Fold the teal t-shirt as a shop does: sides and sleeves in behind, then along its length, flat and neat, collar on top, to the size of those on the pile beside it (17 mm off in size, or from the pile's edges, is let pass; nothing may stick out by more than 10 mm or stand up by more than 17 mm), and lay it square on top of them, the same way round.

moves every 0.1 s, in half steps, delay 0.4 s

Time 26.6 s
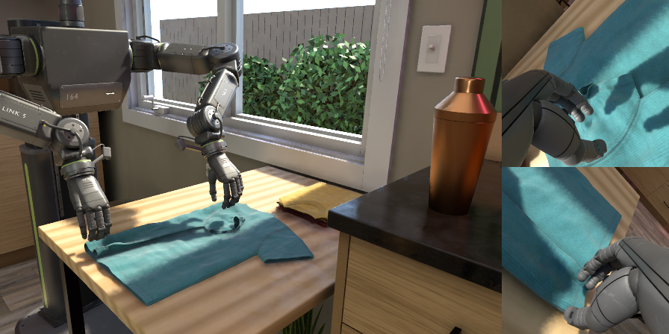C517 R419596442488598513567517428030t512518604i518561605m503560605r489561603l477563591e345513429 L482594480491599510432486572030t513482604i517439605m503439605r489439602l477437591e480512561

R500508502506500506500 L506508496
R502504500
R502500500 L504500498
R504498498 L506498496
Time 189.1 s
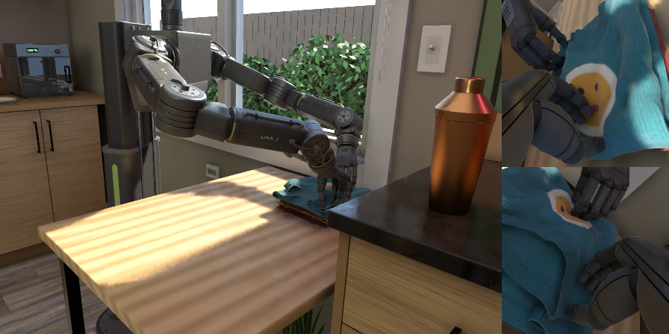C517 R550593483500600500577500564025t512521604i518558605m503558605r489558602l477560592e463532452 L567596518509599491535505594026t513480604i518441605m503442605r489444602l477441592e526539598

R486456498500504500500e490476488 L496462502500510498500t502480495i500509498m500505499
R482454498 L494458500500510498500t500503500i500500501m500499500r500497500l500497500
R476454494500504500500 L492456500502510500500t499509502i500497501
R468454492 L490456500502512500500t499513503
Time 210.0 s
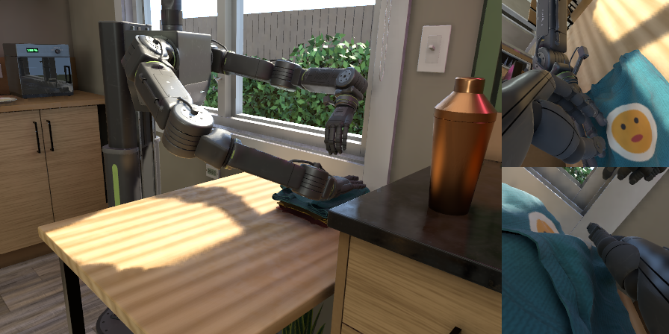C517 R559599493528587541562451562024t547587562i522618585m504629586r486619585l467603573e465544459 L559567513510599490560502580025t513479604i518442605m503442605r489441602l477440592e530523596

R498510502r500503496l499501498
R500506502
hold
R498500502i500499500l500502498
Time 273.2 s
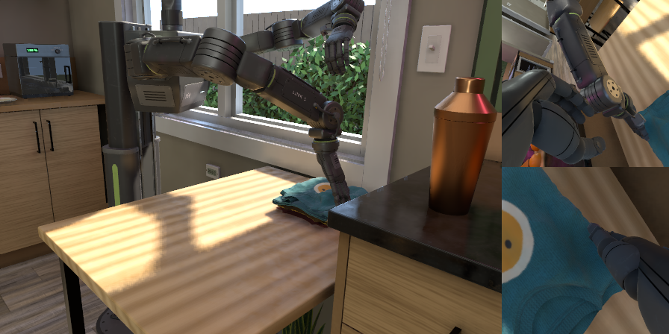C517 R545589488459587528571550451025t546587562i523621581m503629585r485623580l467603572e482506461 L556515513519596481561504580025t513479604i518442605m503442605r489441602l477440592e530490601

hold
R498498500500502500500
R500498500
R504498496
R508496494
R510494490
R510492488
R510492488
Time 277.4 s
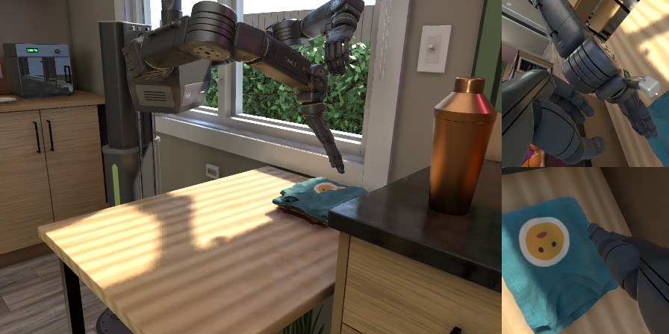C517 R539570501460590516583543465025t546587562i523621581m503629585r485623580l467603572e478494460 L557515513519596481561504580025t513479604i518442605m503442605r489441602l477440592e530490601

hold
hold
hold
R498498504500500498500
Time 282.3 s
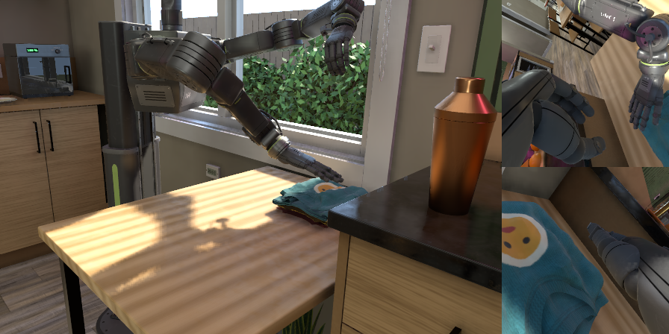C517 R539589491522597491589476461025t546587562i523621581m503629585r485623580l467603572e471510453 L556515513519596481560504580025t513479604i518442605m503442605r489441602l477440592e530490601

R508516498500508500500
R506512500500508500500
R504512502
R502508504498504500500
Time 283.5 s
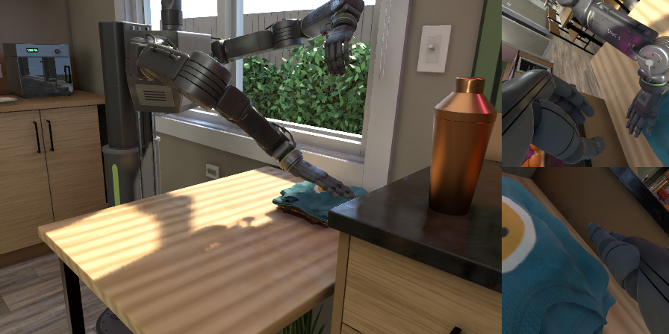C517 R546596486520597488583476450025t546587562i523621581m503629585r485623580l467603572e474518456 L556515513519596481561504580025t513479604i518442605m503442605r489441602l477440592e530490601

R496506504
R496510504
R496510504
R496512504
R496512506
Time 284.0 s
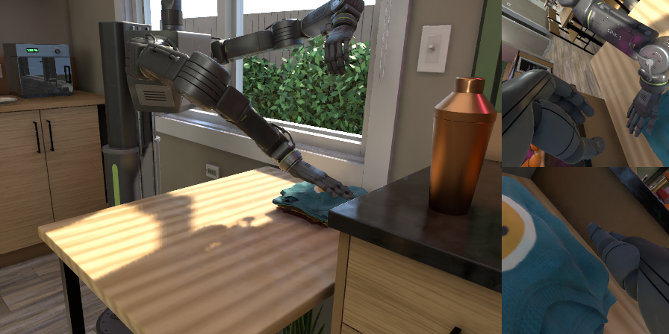C517 R545596486521597488583476450025t546587562i523621581m503629585r485624580l467603572e474518455 L556515513519596481561504580025t513479604i518442605m503442605r489441602l477440592e530490601

R496512506
R496512506
R496512506
R496510506
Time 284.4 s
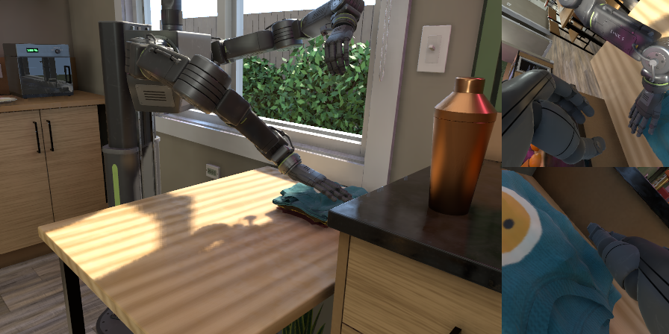C517 R545598486521597488583476450025t546587562i523621581m503629585r485623580l467603572e474520456 L556515513519596481561504580025t513479604i518442605m503442605r489441602l477440592e530490601

R496510506
R494510506e510504508
R494512506
R494512506
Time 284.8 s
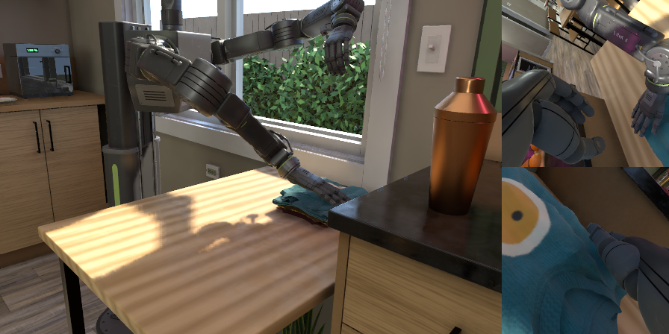C517 R544601487521597488583476450025t546587562i523621581m503629585r485623580l467603572e474521456 L556515513519596481561504580025t513479604i518442605m503442605r489441602l477440592e530490601

R494512506
R494510506
R494510508
R494510508
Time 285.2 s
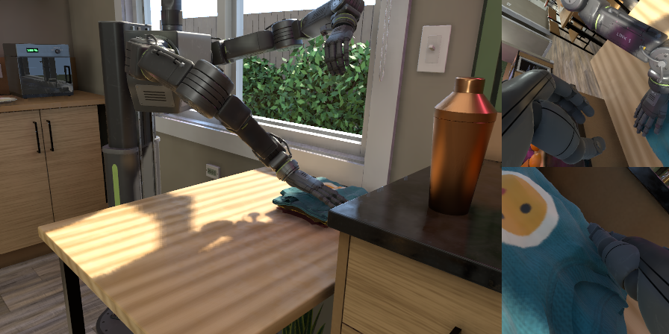C517 R544603488521597488583476450025t546587562i523621581m503629585r485624580l467603572e475522457 L556515513519596481561504580025t513479604i518442605m503442605r489441602l477440592e530490601

R494510508
R492510508
R492508508
R494506508
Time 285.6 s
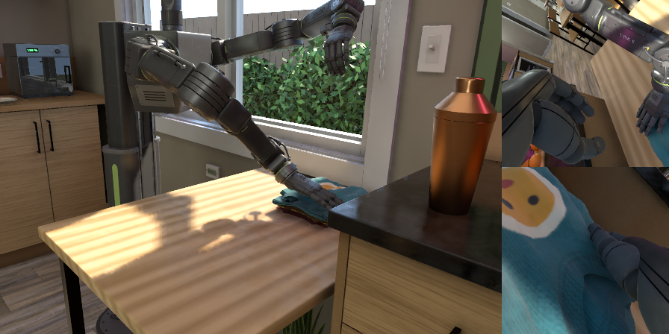C517 R543605489521597488583476450025t546587562i523621581m503629585r485624580l467603572e475524458 L556515513519596481561504580025t513479604i518442605m503442605r489441602l477440592e530490601

R496504506
Ri500499500
hold
hold
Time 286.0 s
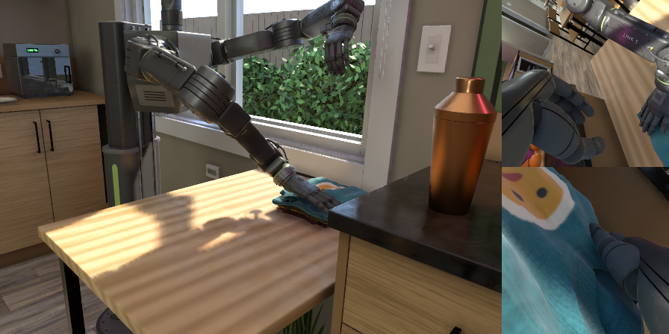C517 R542607490521597488583476450025t546587562i523621581m503629585r485624580l467603572e476525458 L556515513519596481561504580025t513479604i518442605m503442605r489441602l477440592e530490601

hold
hold
hold
hold
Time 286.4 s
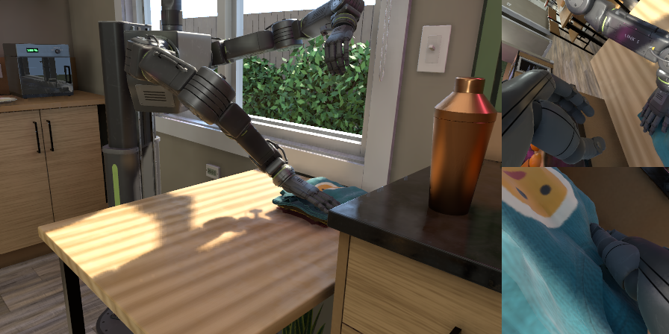C517 R542608490521597488583476450025t546587562i523620581m503629585r485624580l467603572e476526459 L556515513519596481561504580025t513479604i518442605m503442605r489441602l477440592e530490601

Ri500499501
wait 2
Ri500499502
R498496502
R498490502i500500501
R498480504
R500472508
R502464512
R502458518e510480504
R506456526e516478508
R508456534e522480514
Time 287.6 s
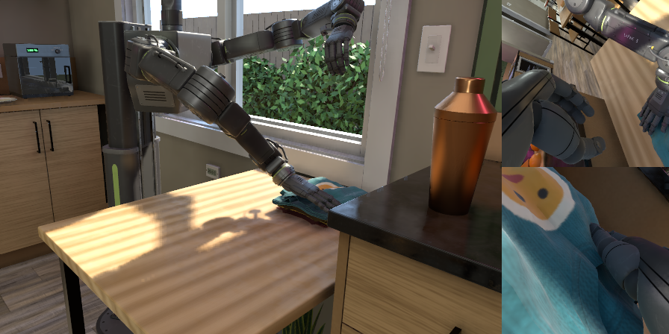C517 R542606490521597488583476450025t546587562i523621581m503629585r485624580l467603572e475525458 L556515513519596481561504580025t513479604i518442605m503442605r489441602l477440592e530490601

R510458544e526484518
R510462548
R512470552
R512476552
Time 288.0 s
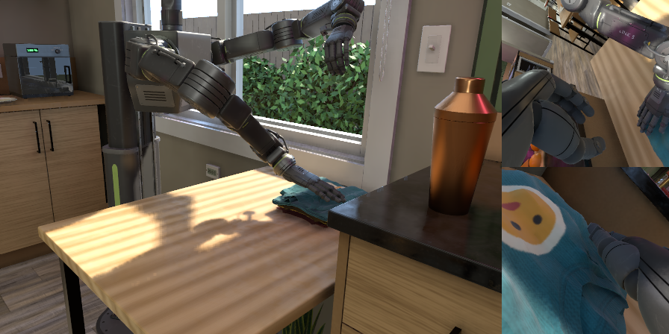C517 R542600493521597488583476450025t546587562i522620582m503629585r485624580l467603572e476522458 L556515513519596481561504580025t513479604i518442605m503442605r489441602l477440592e530490601

R512484550
R510490544e532500532
R508496536e530494530
R506498526498500500500e526492526
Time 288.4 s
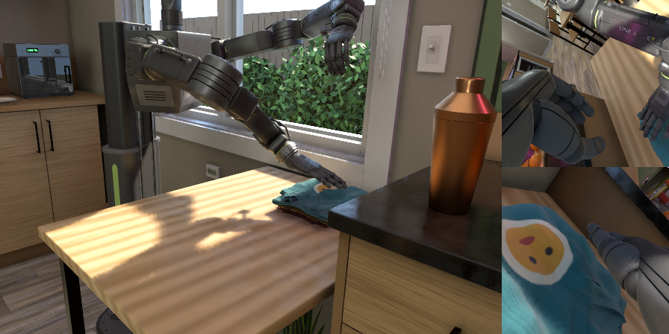C517 R544593500521597488583476450025t546587562i522620582m503629585r485624580l467603572e480519461 L556515513519596481561504580025t513479604i518442605m503442605r489441602l477440592e530490601

R502500518e518494518
R500502512e510498510
Re508500510
R500502504
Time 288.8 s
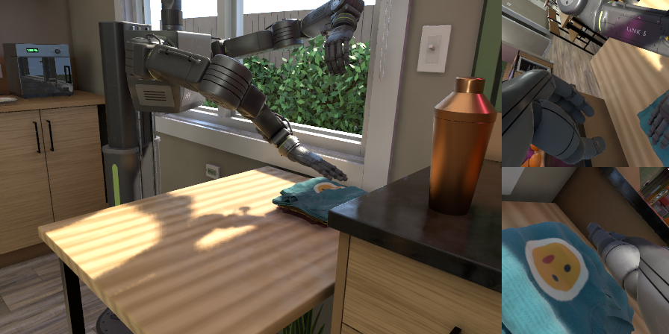C517 R546591508521597488583476450025t546587562i522620582m503629585r485624580l467603572e486519466 L557515513519596481561504580025t513479604i518442605m503442605r489441602l477440592e530490601

hold
hold
hold
hold
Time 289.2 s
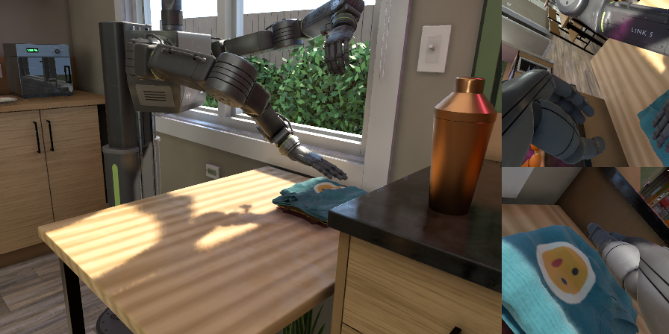C517 R547592510521597487583475450025t546587562i522620582m503629585r485624580l467603572e488518468 L556515513519596481561504580025t513479604i518442605m503442605r489441602l477440592e530490601

hold
R498502500
R498506502
R498510502
R498512502
R498512502
R496514502
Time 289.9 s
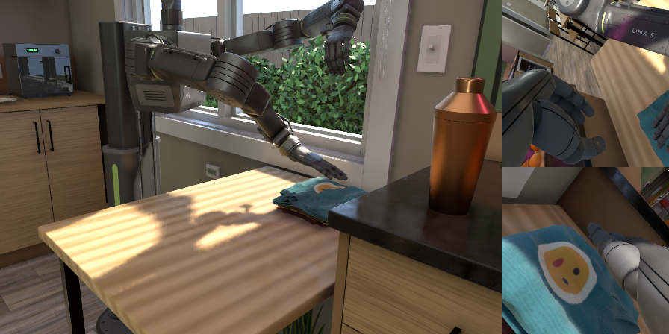C517 R547592510521597487583475450025t546587562i522620582m503629585r485624580l467603572e488519469 L556515513519596481561504580025t513479604i518442605m503442605r489441602l477440592e530490601

R498512502
R498512502
R498512502
R498514504502500500500
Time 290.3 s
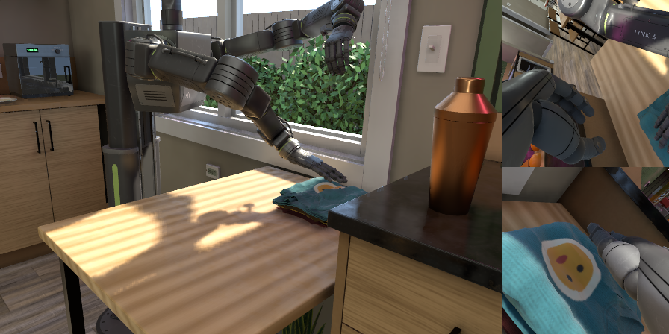C517 R547594510521597487583475450025t546587562i522620582m503629585r485624580l467603572e488520469 L557515513519596481561504580025t513479604i518442605m503442605r489441602l477440592e530490601

R498514504
R498512502
R498512502
R498512502
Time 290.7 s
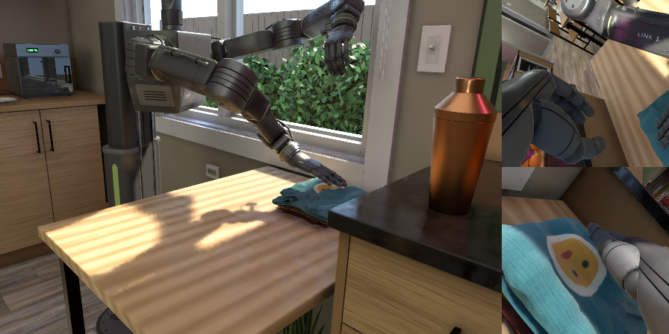C517 R547597510521597487583475450025t546587562i522620582m503629585r485624580l467603572e488522470 L557515513519596481561504580025t513479604i518442605m503442605r489441602l477440592e530490601

R498514502
R498514502
R498512502
R498512502
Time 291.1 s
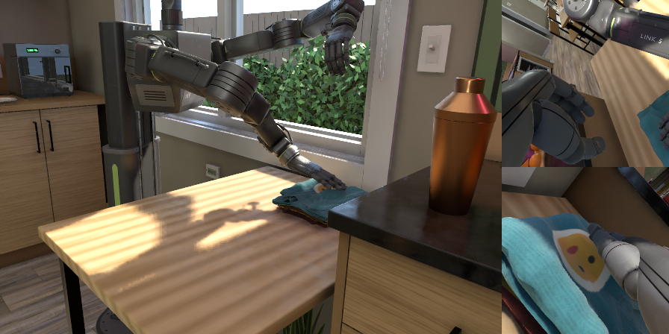C517 R547599511521597488583476450025t546587562i522620582m503629585r485624580l467603572e488523470 L557515513519596481561504580025t513479604i518442605m503442605r489441602l477440592e530490601

R498512502e506504508
R498512502
R498512502
R498512502
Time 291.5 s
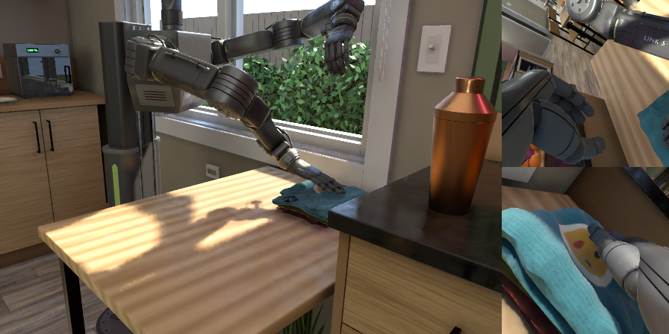C517 R547602511521597488583476450025t546587562i522620582m503629585r485624580l467603572e488525471 L557515513519596481561504580025t513479604i518442605m503442605r489441602l477440592e530490601

R496514502
R496514502m501500501
R498514504
R500512504
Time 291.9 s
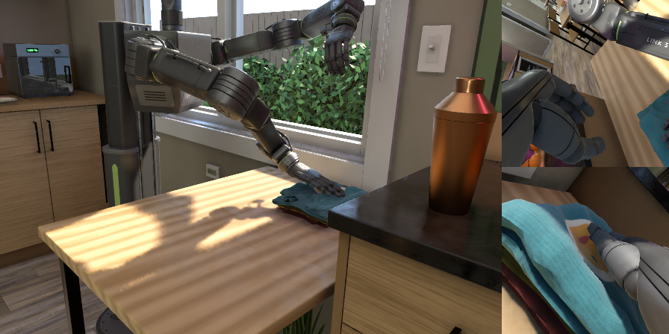C517 R547604511521597488583476450025t546587562i522620582m503629585r485624580l467603572e489526471 L557515513519596481561504580025t513479604i518442605m503442605r489441602l477440592e530490601

R500514502i500499500
R498514502r500499501
Rm500498503
R498508502
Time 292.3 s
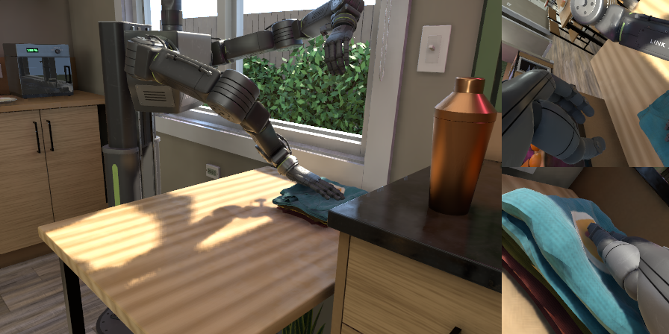C517 R546607511521597488583476450026t546587562i522621581m504630584r485624580l467603572e489528472 L556515513519596481561504580025t513479604i518442605m503442605r489441602l477440592e530490601

R498506500i501498502m501497503r500496503
Ri501498503m501499502r500496504
Rr500496504
Ri501498503m501497503
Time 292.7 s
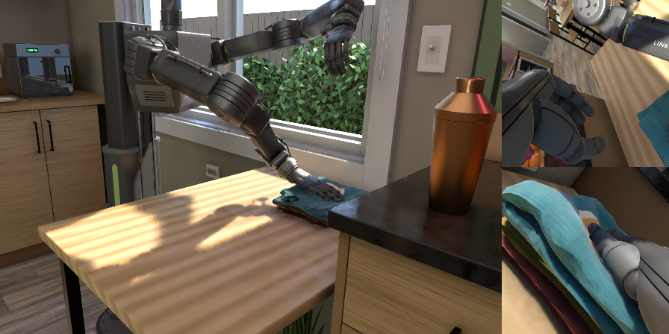C517 R546609511521597487583475450026t546587562i522621580m503630584r485624580l467603571e489529473 L556515513519596481561504580025t513479604i518442605m503442605r489441602l477440592e530490601

Rm501496504
Ri501497503
R498502502r500497504l500499501
Rm501497504
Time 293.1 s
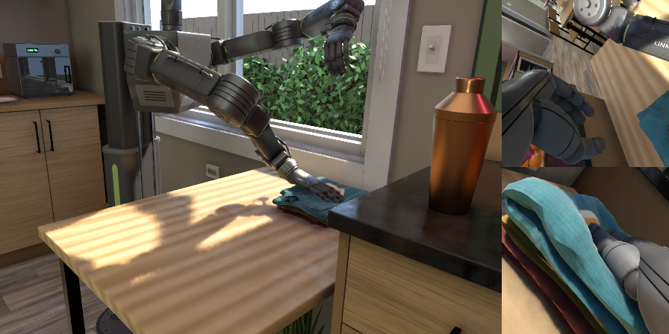C517 R546609511522597487583475450026t546587562i522621580m503630584r485622581l467604571e489530473 L556515513519596481561504580025t513479604i518442605m503442605r489441602l477440592e530490601

hold
Ri500498503
hold
Rm500497503
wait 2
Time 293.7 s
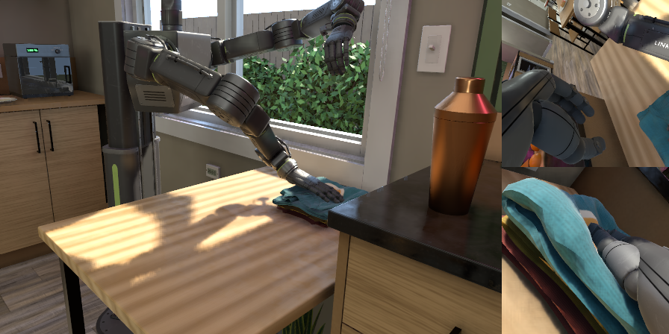C517 R546609511522597487583475450025t546587562i523620581m504629585r485622582l467603572e489530473 L556515513519596481561504580025t513479604i518442605m503442605r489441602l477440592e530490601

Ri501498502m501497503
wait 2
R498500500r500498502
R498496500
R496490500504500504500
R496482500504498506500r499498502
R496474500504498508500l499500500e498474488
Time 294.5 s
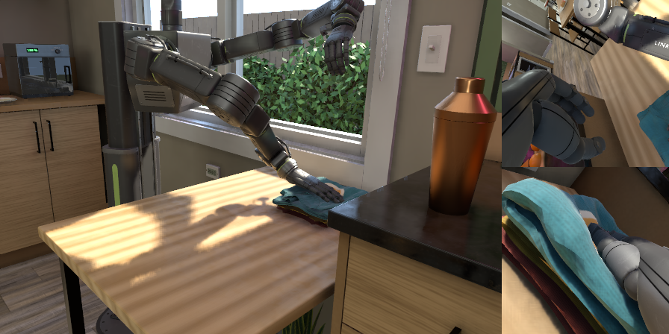C517 R546609512522597487583474450025t546587562i523620582m504629586r485621582l467603572e489530473 L556515513519596481561504580025t513479604i518442605m503442605r489441602l477440592e530490601

R494466500504496508500i500499501r499499501e498470488
R494456502504496508500m500499501l500500499e496464484
R492452502504496508500i500501499r500501499e494462482
R492446502504494508500i500502498m500502498l501500500
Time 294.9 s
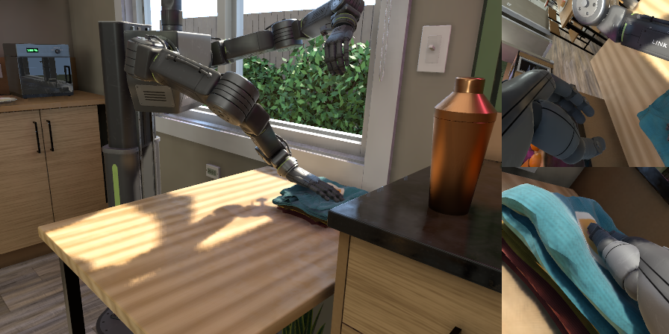C517 R546607511521597488583476450024t546587562i523620582m504628586r485621583l467603572e489528472 L557515513519596481561504580025t513479604i518442605m503442605r489441602l477440592e530490601

R490444502506494508500r501502498
R486444504506494510500
R484442506506494510500
R482442508504494510500e490460486
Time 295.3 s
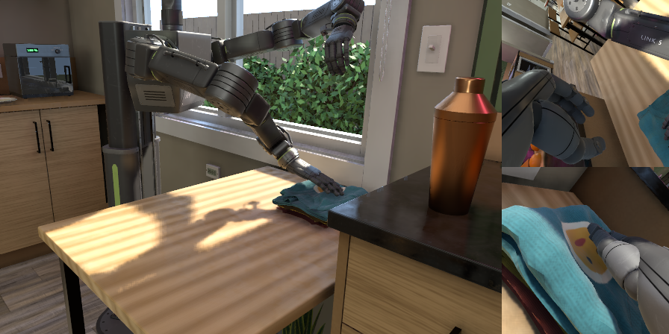C517 R545601511517598490585481451023t546587562i523619583m504626588r485620583l466603571e488523469 L557515513519596481561504580025t513479604i518442605m503442605r489441602l477440592e530490601

R480444510504494510500e490458486
R480448510504494510500e492460490
R480450512504494510500e492454492
R478454512504494510500e496446498
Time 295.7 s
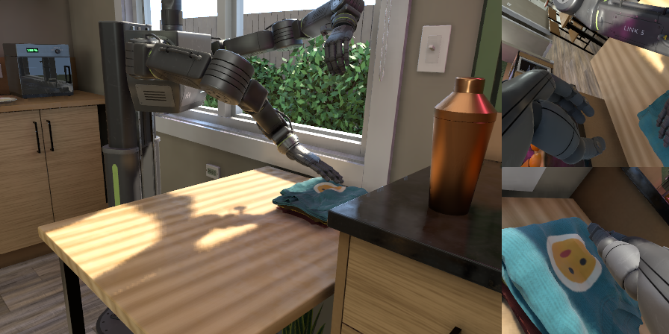C517 R543591512512599494588487454025t546587562i523621581m504628586r485622582l467603572e486516465 L556515513519596481561504580025t513479604i518442605m503442605r489441602l477440592e530490601

R478458510504496508500e496452500
R480464510504496508500
R480468510504496508500
R484474510e496476500
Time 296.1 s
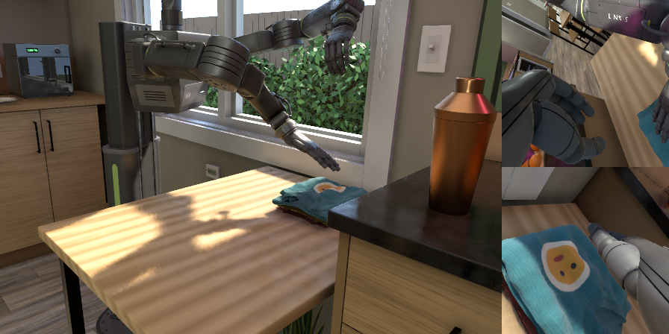C517 R540582513506600497590493457025t546587562i523621581m504628586r485622582l467603572e484509463 L556514513519596481561504580025t513479604i518442605m503442605r489441602l477440592e530490601

R486478508502498504500e496474500
R490484508502498504500e502474508
R492490506e500478504
R494494504e502486506
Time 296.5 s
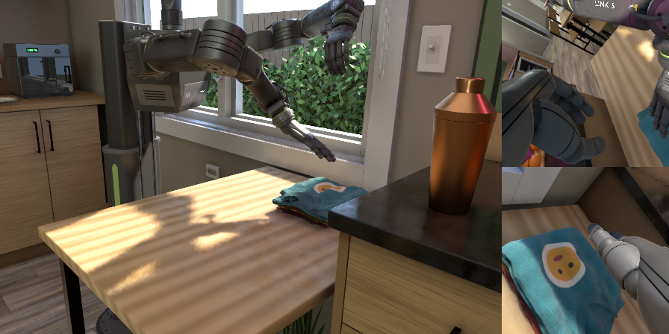C517 R536576515501600500591499459025t546587562i523621581m504628586r485622582l467603572e482502462 L556515513519596481561504580025t513479604i518442605m503442605r489441602l477440592e530490601

hold
hold
hold
R494496504498498498500
